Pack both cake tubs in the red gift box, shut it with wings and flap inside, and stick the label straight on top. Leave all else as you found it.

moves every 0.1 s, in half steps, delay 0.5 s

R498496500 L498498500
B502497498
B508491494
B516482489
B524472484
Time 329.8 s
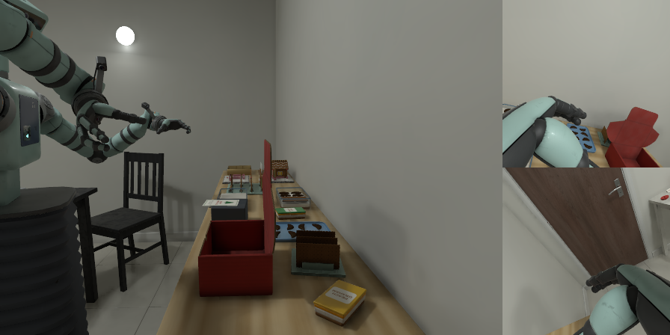C509 R443503386592533478466534412081t513490603i518589604m503590605e398458353 L431508526518533407402508483081t513510603i518411604m503411605e336531576

B530464479
B535458474
R504502494 B539454472
B541452471
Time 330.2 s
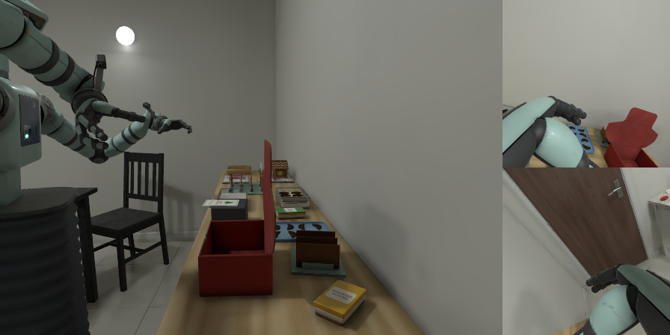C509 R445502383591532476465534413081t513490603i518589604m503590605e401457349 L435508523517533407402509485081t513510603i518411604m503411605e343531574

L494496500 B541451470
B539453471
B537456474
B533462477
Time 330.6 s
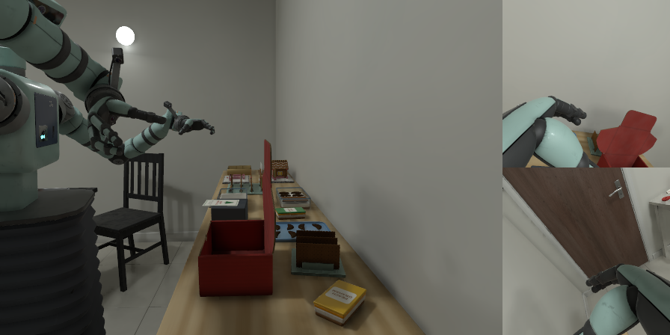C509 R461504362589533469458534416081t513490603i518589604m503590605e412458333 L462508502510533406401508493081t513510603i518411604m503411605e372531561

B527469480
B520476485
B512485491
hold
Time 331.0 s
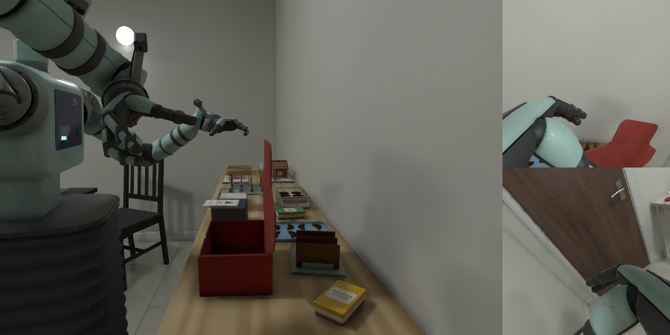C509 R476504337586533462451534420081t513490603i518589604m503590605e425458313 L489508477502533406400508501081t513510603i518411604m503411605e404531544

hold
hold
hold
hold
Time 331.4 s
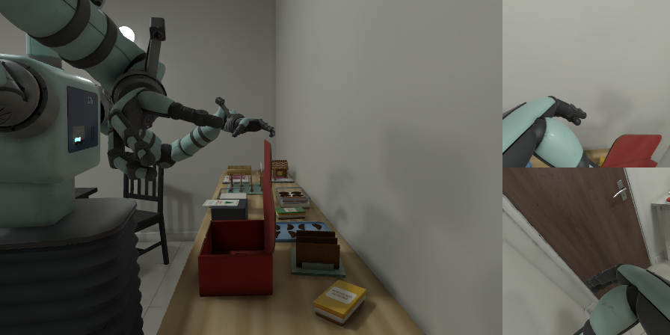C509 R483504323584534458447534422081t513490603i518589604m503590605e430457302 L502509462497534406400508506081t513510603i518411604m503411605e420531534

hold
hold
hold
hold
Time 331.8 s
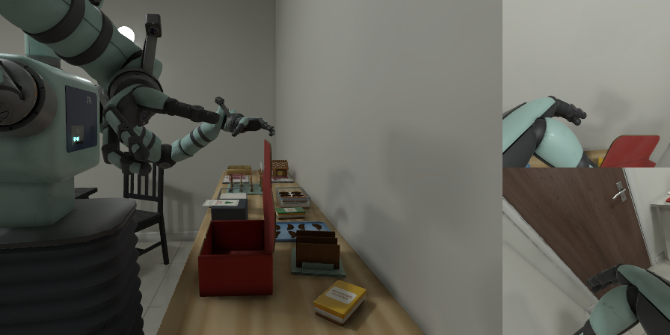C509 R482503325584533458448534422081t513490603i518589604m503590605e430458302 L501508464497533406401508506081t513510603i518411604m503411605e421531533

hold
R498498502 L498500500
R500510500e506516500 L500512500e501492518
R502530500e508546494 L500530500e500494534
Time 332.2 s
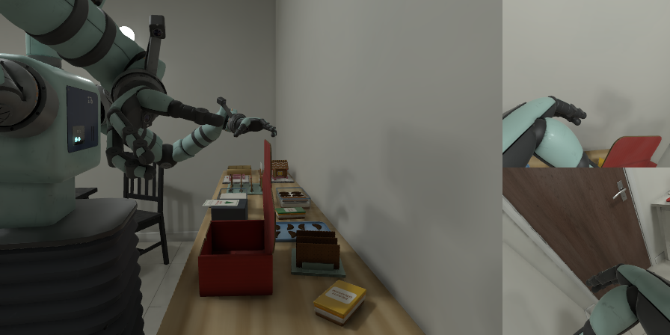C509 R483504324584533458447534422081t513490603i518589604m503590605e430458301 L502508463497533406401508506081t513510603i518411604m503411605e421531533

R506548502500500502500e514562495 L500542502e502504536
R510558501498500504500e518556501 L500544502e504512530
R510558501498500506500e520550505 L498542500e503514526
R506546502e514546501 L496530500e505510526
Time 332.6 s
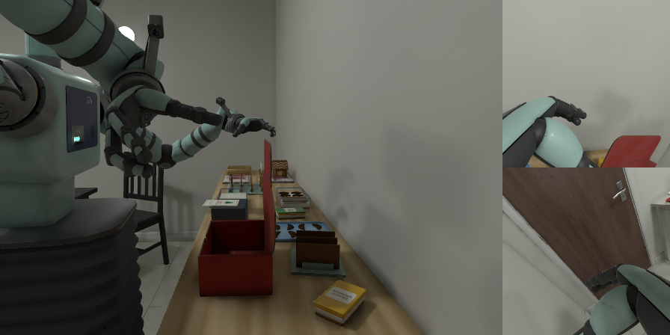C509 R482505324584533458447534422081t513490603i518589604m503590605e431459302 L502510463497533406401508506081t513510603i518411604m503411605e420531535

R500526500500500502500e506534500 L494510500e507500522
R498506500e502514500 Le505492514
L494492498
hold
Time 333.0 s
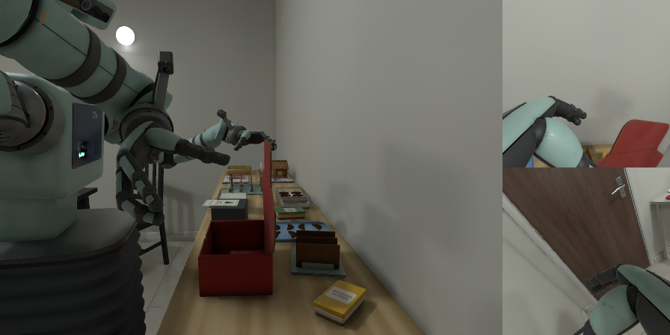C509 R485518325583536457446532422081t513490603i518589604m503590605e435471301 L502520463497533406400508506081t513510603i518411604m503411605e421533542

hold
hold
R495494480508504504500 L505508514506506494500
R490490458518506505500 L511516527513510485500
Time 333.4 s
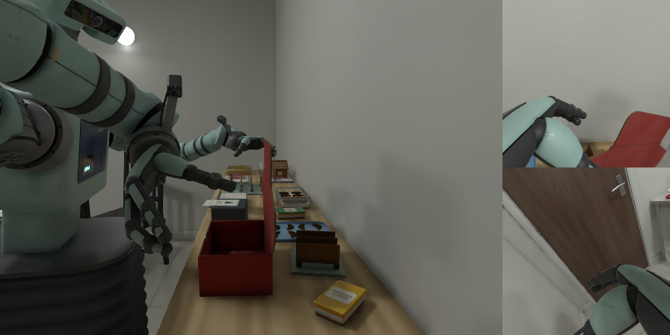C509 R485521324583537457446531422081t513490603i518589604m503590605e435476301 L502522463497533406401508506081t513510603i518411604m503411605e421532545

R489500442528504505500 L514520535519514481500
R493514434534502504500e406546457 L514522537523516479500
R501526442536500502500e418566462 L514522537523516477500
R508534456538498500500e437566475 L516522537523516477500
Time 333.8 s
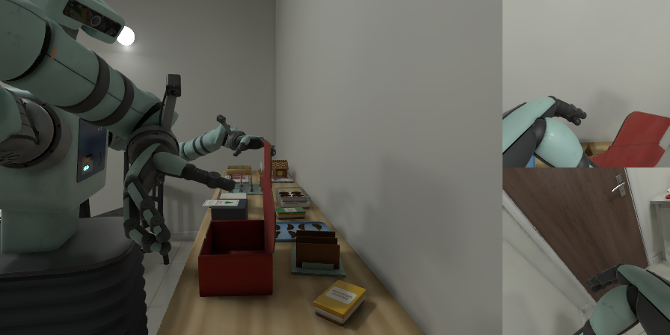C509 R485521323582539457445533423081t513490603i518589604m503590605e433476300 L502523464496535406401510508081t513510603i518411604m503411605e421533545

R512538467538500500500 L518524535523516477500
R515538477536502500500 L516522535523516477500
R515538487536502500500 L512520537523514477500
R518536493536504502500 L512520537525514477500
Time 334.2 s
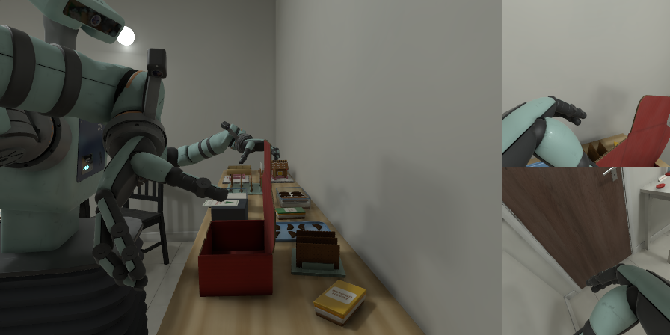C509 R484524310580550466442549435081t513490603i518589604m503590605e413486291 L505528472493550413405523521081t513510603i518411604m503411605e423536542

R520534499536504502500 L512520535525516479500
R524534505536504502500 L512518535523516479500
R525532513536506502500 L512516535523516477500
R527530519536508502500 L512518535523516477500
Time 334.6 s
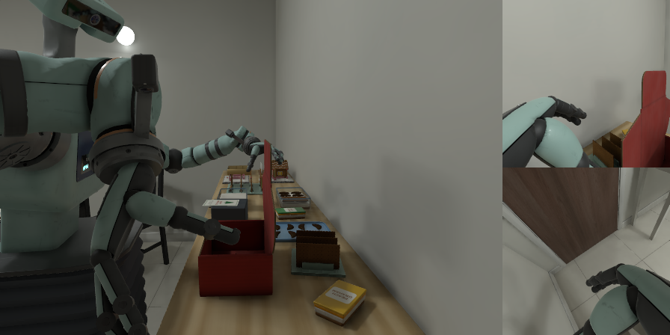C509 R488534305580557481442566452081t513490603i518589604m503590605e406496288 L510534480493565424414535537081t513510603i518411604m503411605e426537540

R529530525536508504500 L512518535523516479500
R530528531536506506500 L512516535525516479500
R532526536536506508500 L512516537525516479500
R534524542536508508500 L512516535523516479500
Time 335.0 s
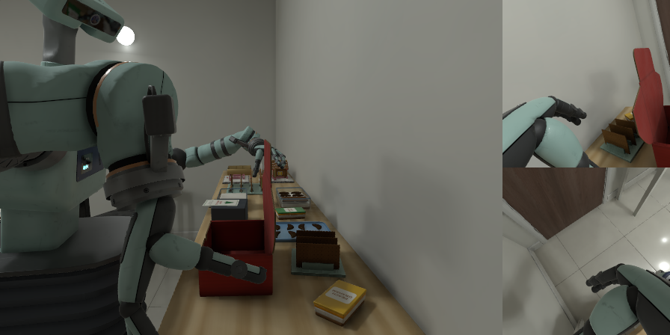C509 R494542306579561494439575474081t513490603i518589604m503590605e407500288 L513539489497578437426541554081t513510603i518411604m503411605e429536538

R536522548535508510500 L512516535523516479500
R537520550533508512500e563466519 L512514535523516479500
R534514548531510512500e555522511 L512514533523516481500
R535512554529510515500e552572507 L511514529523516483500e512494493
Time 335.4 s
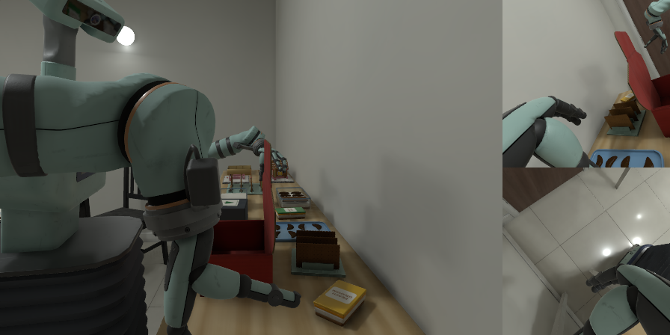C509 R501549313576565507435576499081t513490603i518589604m503590605e415498289 L516544497504588452441541570081t513510603i518411604m503411605e433534537

R537512566527508517500 L511514527523516481500e517490489
R542510574527508521500 L513516529523516481500
R546506582525510525500 L515516529523516481500
R547504590521510527500 L513522529525516479500
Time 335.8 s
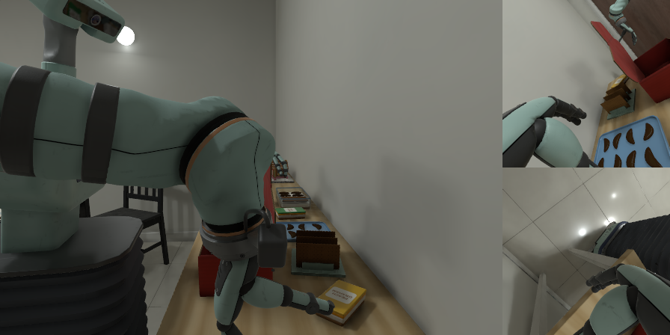C509 R510554323572567518430568522081t513490603i518589604m503590605e427495292 L520548505514593466457536583081t513510603i518411604m503411605e436532535

R545498592515510527500 L513520525525518479500
R540494588513512529500 L513522521523518481500
R536494584510512532500 L511528517523516481500
R534494580508512534500 L509534512521514481500
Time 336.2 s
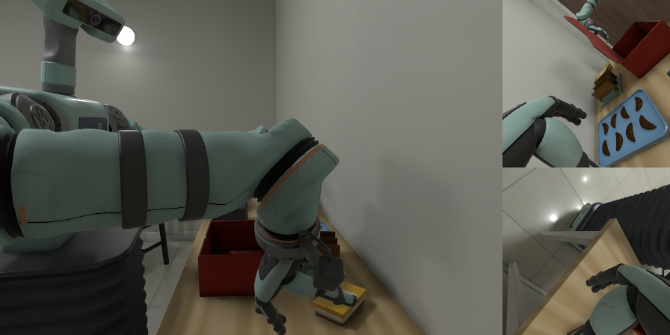C509 R519558339562573528423550540081t513490603i518589604m503590605e442511298 L524552511524595480473526593081t513510603i518411604m503411605e439530533

R530492577506512534500 L506538506515510487500
R528494571504512532500 L506540502
R521504559505514530500 L504528500502500498500
R516516543509514526500
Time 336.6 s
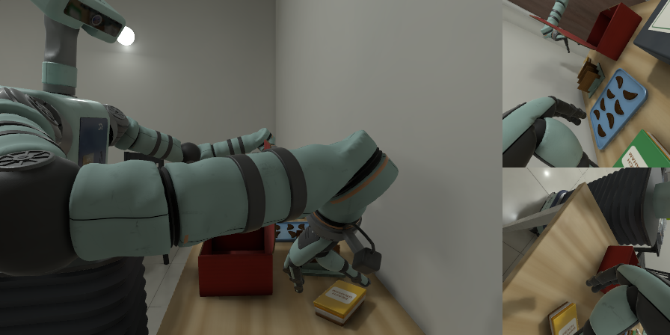C509 R529559359546583532418526550081t513490603i518589604m503590605e461517311 L528558517537593492489512599081t513510603i518411604m503411605e441531531

R509528528509512516500e521526551
R505536516504506506500e510532540
R500528506e505524528
R498512500 L498496498
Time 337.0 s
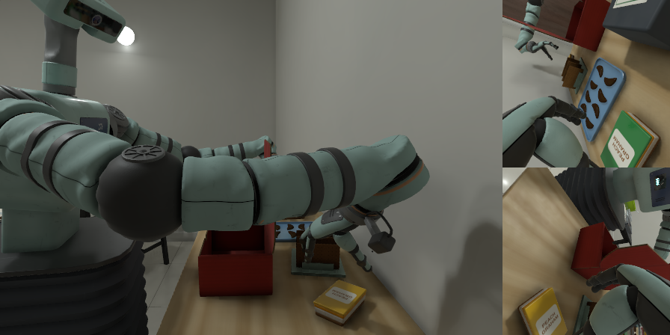C509 R535559374526591533419502559081t513490603i518589604m503590605e474517328 L530567518542590497494506600081t513510603i518411604m503411605e442533529

hold
hold
R496496500
hold
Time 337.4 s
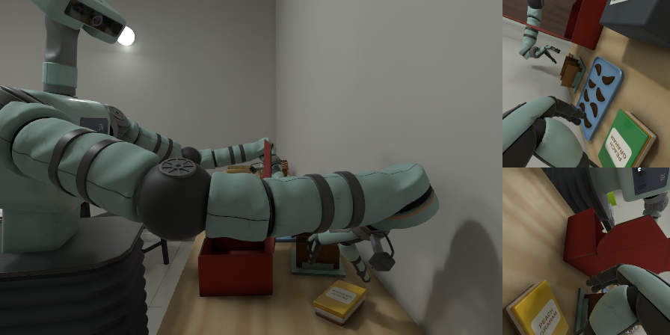C509 R537566379521591536422493563081t513490603i518589604m503590605e477522336 L530567518543590497494506600081t513510603i518411604m503411605e442534529

hold
L496494498
hold
L496494500
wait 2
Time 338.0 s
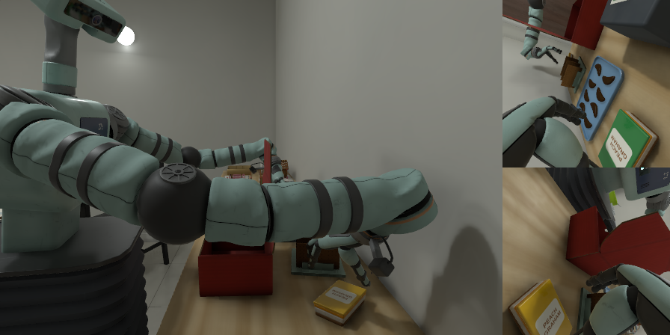C509 R537567379521591535423494563081t513490603i518589604m503590605e477523336 L530567518543590497494506600081t513510603i518411604m503411605e442534529

R500516502500502500500t500502501i500498501m500497500
R504536504t500508501i500492501m500492500
R506546506500502500500t500511501i500489501m500488500
R504546508t500512500i500488500m500488500
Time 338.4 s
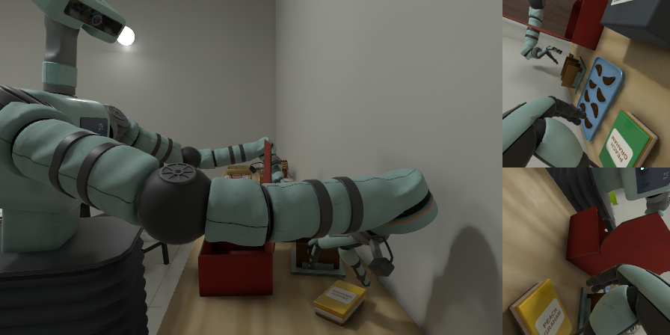C509 R537567378521591535423494563081t513490603i518589604m503590605e477523336 L530566518543590497494506600081t513510603i518411604m503411605e442533529

R502540508t500512500i500489500m500488500
R500530506t500512500i500489500m500488500
R496514502t500504500i500498500m500498500
R496502500t500507500i500497500m500499500
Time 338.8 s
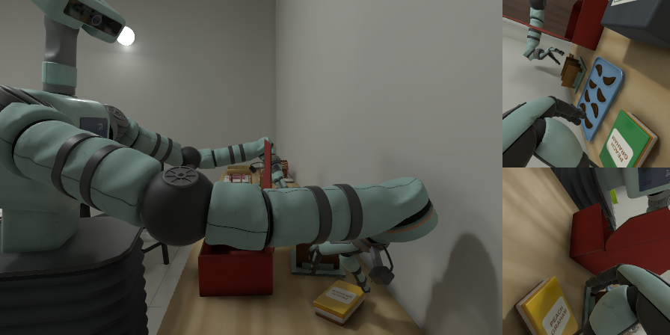C509 R538572379521591535423493564077t513495604i518583606m503584605e478525341 L530566518543590497494506600081t513510603i518411604m503411605e442533529

R496500498498502500500t501512500i500496500m500499500
Ri500495500
Rt502512499i500493499m500495499
hold
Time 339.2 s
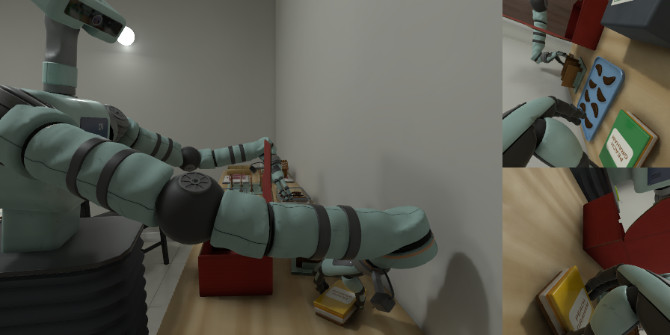C509 R539581381521591535423493564053t513506604i518571606m503572605e479527346 L530566518543590497494506600081t513510603i518411604m503411605e442533529

Ri500493500
hold
hold
R494476496
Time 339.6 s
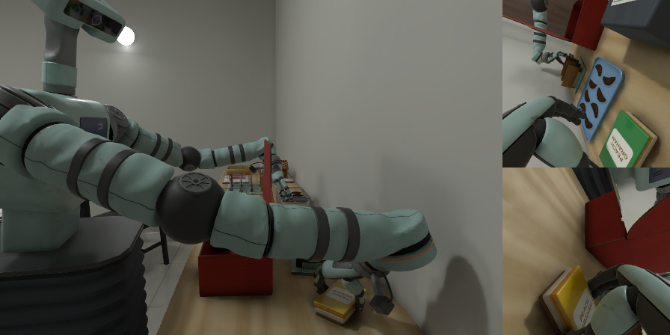C509 R540581380522591534424494565052t512507604i518571605m503573605e479527346 L530566518543590497494506600081t513510603i518411604m503411605e442533529

R492452492
R487430485502504500500
R481422479502510500500 L496496498
R468434464500520500500
R453452450500528500500e445492399
R433468443502530500500e426492392
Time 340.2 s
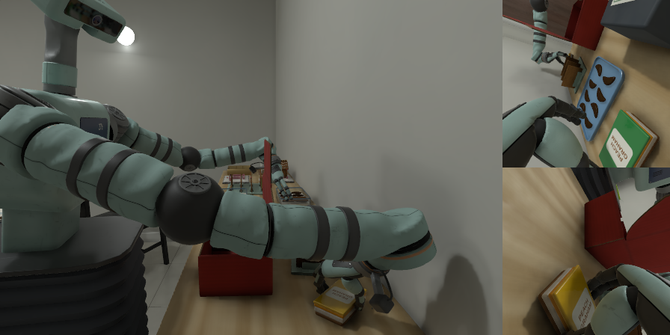C509 R539578380522591534424494565052t513507604i518571605m503572605e478526342 L530567518543590497494506600081t513510603i518411604m503411605e442534529

R417476444502526500500
R406480455502522500500t499512500
R400484469502518502500
R399482487502516502500
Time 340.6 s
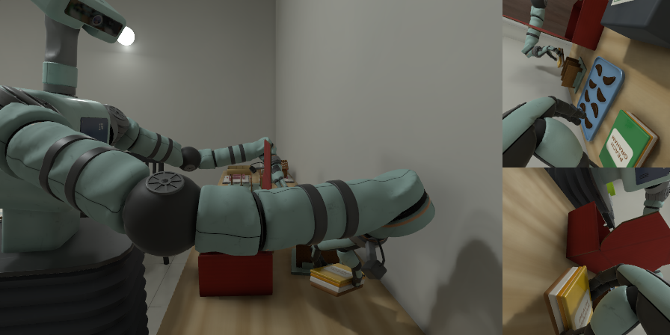C509 R534564374526591531432494573052t514507604i518571605m503572605e469524323 L530566518543590497494506600081t513510603i518411604m503411605e442534529

R400480505502514502500
R403480529500514502500
R412478548500516502500e457454476
R431476570502518500500e486462491
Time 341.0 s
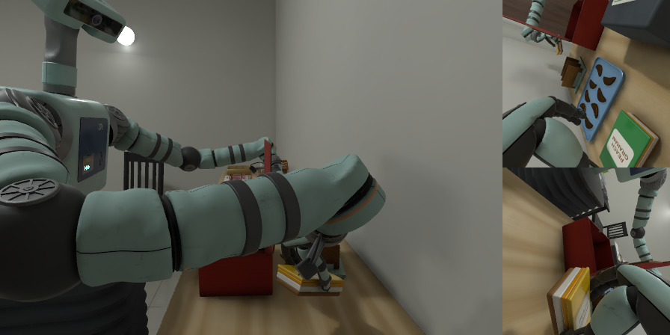C509 R516560363532591526447495585052t514507604i518571606m503572605e448520302 L530566517543590497494506600081t513510603i518411604m503411605e442534529

R450476585502518500500
R471478596502520500500
R487478601502522500500
R501482602502524500500
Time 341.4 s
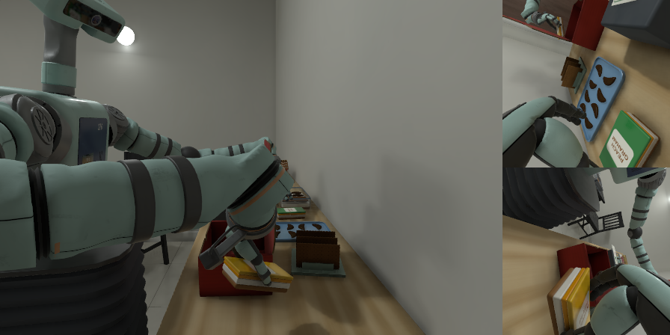C509 R496556366535591522457494590052t513507605i518571606m503572605e434509294 L530566517543590497494506600081t513510603i518411604m503411605e442533529

R511486602502526500500
R519496597502528498500e586566578
R522510585502528498500
R513522551502518498500
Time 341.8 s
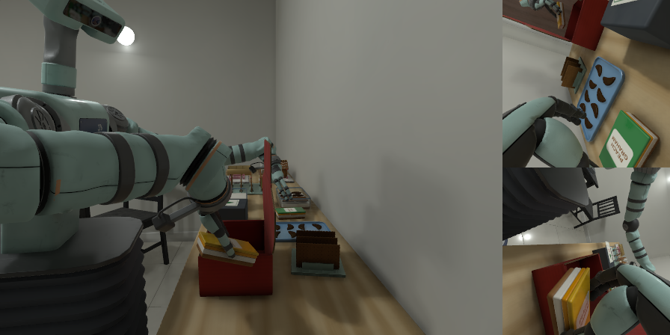C509 R487552385537591516471494596052t513507605i518571606m503572605e441509297 L530566517543590497494506600081t513510603i518411604m503411605e442534529

R503530518
R498520502
R498504498
hold
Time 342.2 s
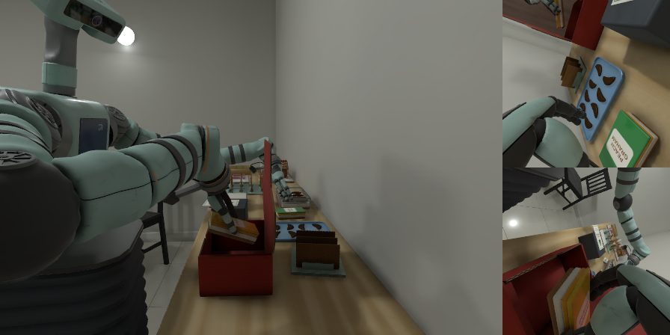C509 R490552406540591509491494599052t513507605i518571606m503572605e459522311 L530566517543590497494506600081t513510603i518411604m503411605e442534529

hold
hold
hold
hold
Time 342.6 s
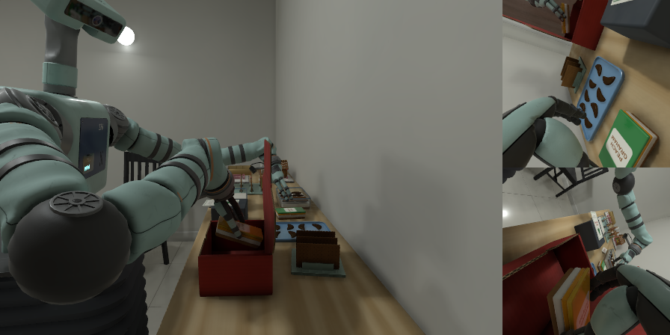C509 R492557410541591508496494600052t513507605i518571606m503572605e459526313 L530566517543590497494506600081t513510603i518411604m503411605e442534529

R496494498
hold
hold
hold
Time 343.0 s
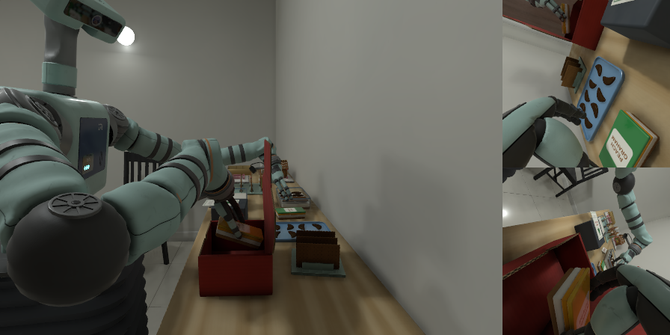C509 R492557410541591508496494600052t513507605i518571606m503572605e459526313 L530566518543590497494506600081t513510603i518411604m503411605e442534529

R498516500
R498540500
R498558500
R498566500
R498558500
R496542500
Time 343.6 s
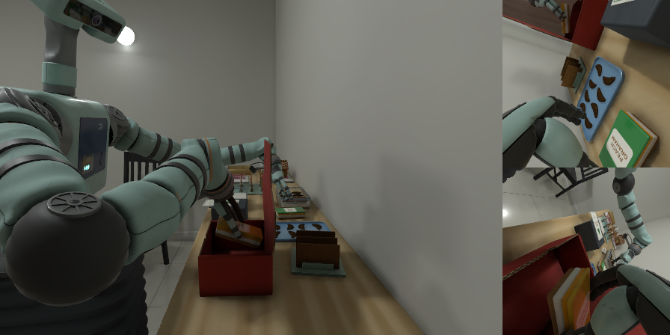C509 R492557410541591508496494600052t513507605i518571606m503572605e459527313 L530566518543590497494506600081t513510603i518411604m503411605e442534529

R496528500500500500500
R498520500
R498516500
R498516498t499512499i499494500m501496500
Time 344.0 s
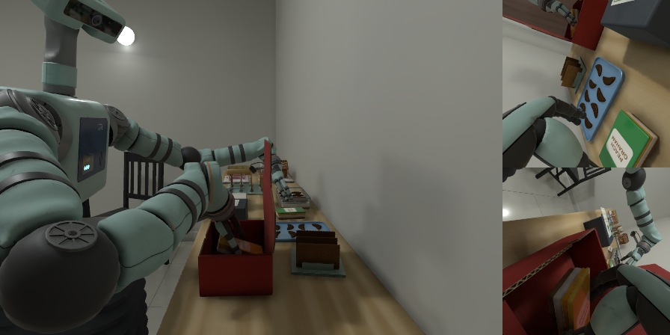C509 R492571410541591508496494600052t513507605i518571606m503572605e455535314 L530566517543590497494506600081t513510603i518411604m503411605e442534529

R498510498
hold
hold
hold
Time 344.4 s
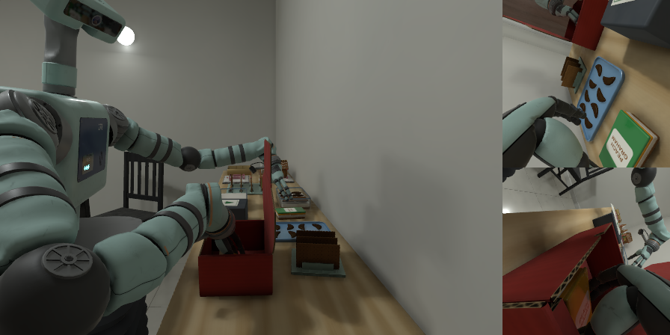C509 R492577410541591508496493600052t513507605i518571606m503572605e453539315 L530566518543590497494506600081t513510603i518411604m503411605e442534529

Rt500505500i500496500m500497500
Rt501500500i501500500m500499500
R498498500t500499500i500501500m500501500
Rt500499500i500502500m500502500
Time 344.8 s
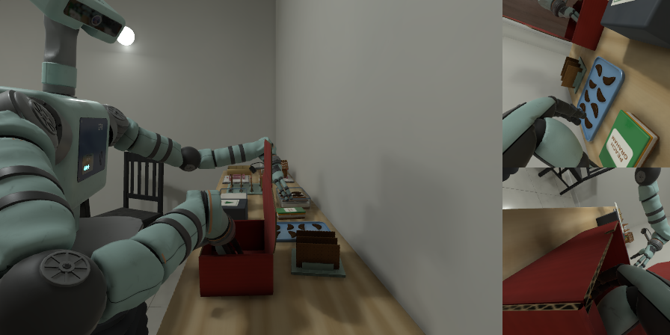C509 R492579410541591507496494600052t512507605i518572606m504573605e452540315 L530566517543590497494506600081t513510603i518411604m503411605e442534529

Rt500499500i499503500m500503500
Rt500498500i500503500m500503500
Rt500495500i500504500m500504500
hold
Ri500503500
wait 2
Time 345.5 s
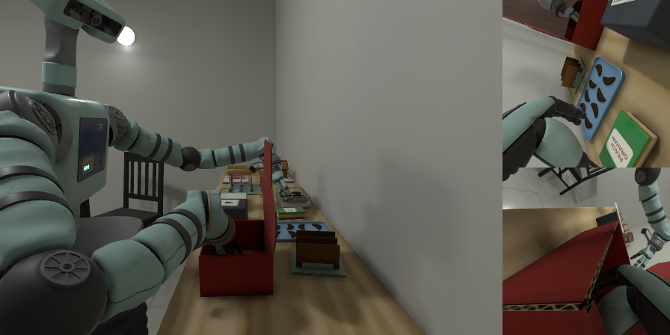C509 R492580410541591508496494600058t512504605i518575606m504576605e452540315 L530566517543590497494506600081t513510603i518411604m503411605e442534529

hold
R498472500 L502516498t500495501i500505501m500506500
R498446500 L508536496500502500500t500489501i500511501m500511500
R498428500 L512544495t500489501i500512501m500512500
R500418496 L512546495t500488500i500511500m500512500
R495416476e509444478 L508542496t500489500i500511500m500512500
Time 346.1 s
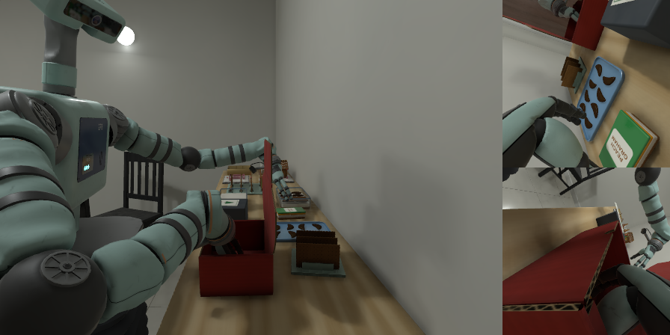C509 R492580410541591508496494600066t512500605i518579606m504579605e452540315 L530566518543590497494506600081t513510603i518411604m503411605e442534529

R490422454 L504532498t500489500i500510500m500511500
R484442429 L500516498t500497500i500501500m500500499
R481460409 Lt500493500i500501500m500500499
R479470401500500502500 Lt501489500i500503500m500501500
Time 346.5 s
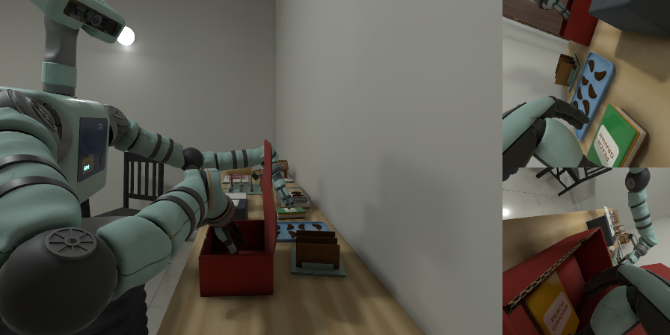C509 R492565410541591507496494600066t512500605i518579606m504579605e457531313 L533576517542591496495507600062t513498605i518424606m503423605e446534524

R481474405 Lm500503500
R486480427 Lt501489500i500507500m500506500
R490486452 Lt501490499
R495492476
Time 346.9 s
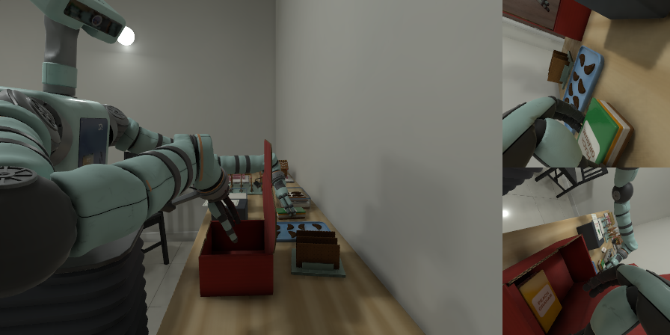C509 R489552395541591508496493600066t512500605i518579606m504579605e448514301 L534581517542590496495506600054t512494605i518428606m503427605e448534521

hold
hold
hold
hold
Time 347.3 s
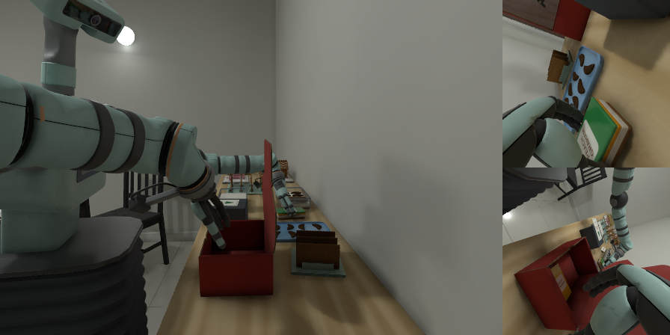C509 R485548379540591508496493600066t512500605i518579606m504579605e432491294 L534581516542590496495506600052t513493605i518429606m503428605e448534521

hold
hold
L492474500
L486448501
L480428501
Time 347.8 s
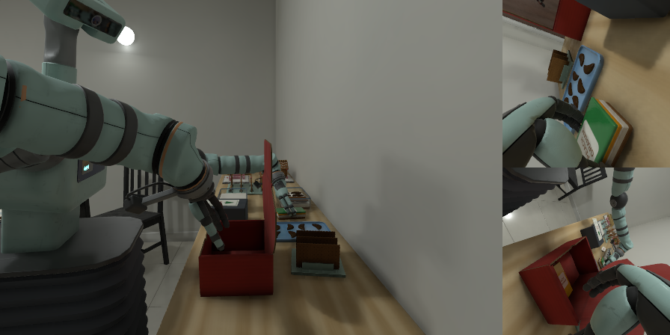C509 R485548379540591508496493600066t512500605i518579606m504579605e431489294 L534581516542590497495506600052t513493604i518429606m503428605e448534521

L472416497
L451422480
L432436463498502500500t499489500
L419448452
L415454446498504500500
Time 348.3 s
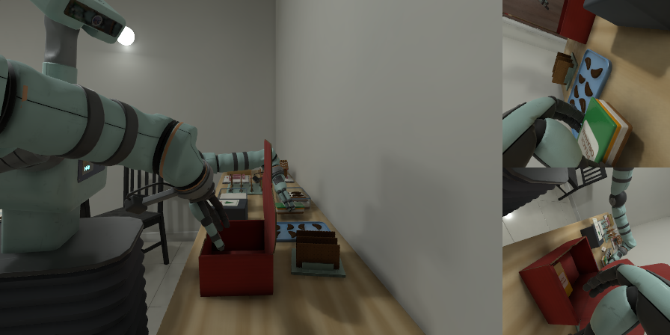C509 R485548379540591508496493600066t512500605i518579606m504579605e431489294 L532572517543590497495506600052t513493604i518429606m503428605e444535526

L417456440
L423456438
L426456432
L432458427
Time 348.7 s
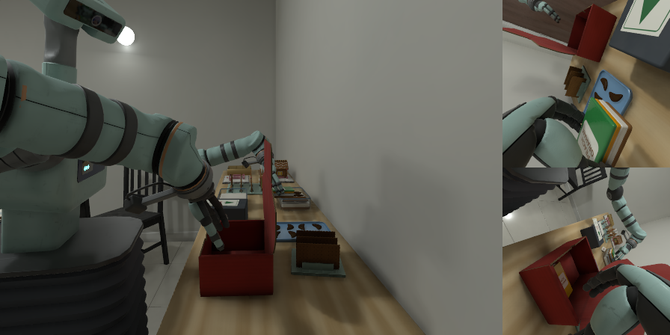C509 R485548379540591508496493600066t512500605i518579606m504579605e431489294 L519558510543590497495506600052t513493605i518429606m503428605e431538536

L440460419498504500500
L446462413
L455466408
L463472404498502502500
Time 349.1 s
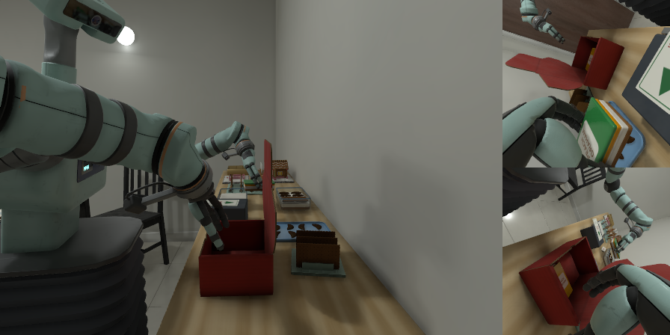C509 R485548379540591508496493600066t512500605i518579606m504579605e431489294 L501549497543590496496506600052t513493605i518429606m503428605e421538543

L473480399498504502500e553500469
L483488395e562508455
L491494392e567510447
L499502394e567512437
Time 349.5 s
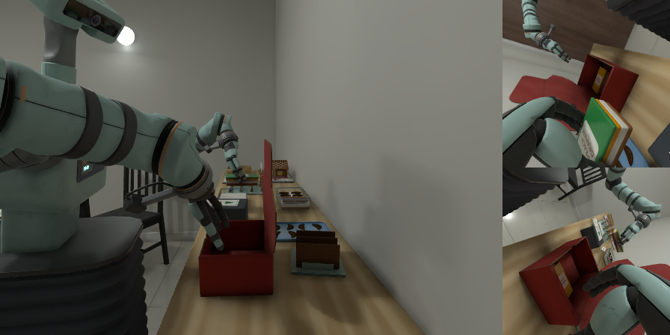C509 R485548379540591508496493600066t512500605i518579606m504579605e431489294 L489542478543590496497506600052t513493605i518429606m503428605e422535543

L509512395498502498500e563518429
L515524401498504498500e552524423
L520540415e532536426
L523552435e513542435
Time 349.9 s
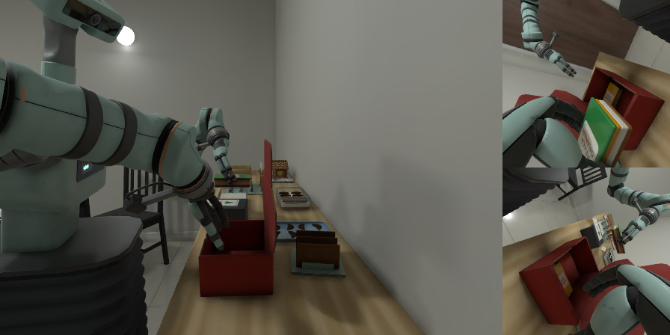C509 R485548378540591508496493600066t512500605i518579606m504579605e431489294 L485540456542591495499506600052t513493605i518429606m503428605e435535535

L518552465
L511542489
L506522502
hold
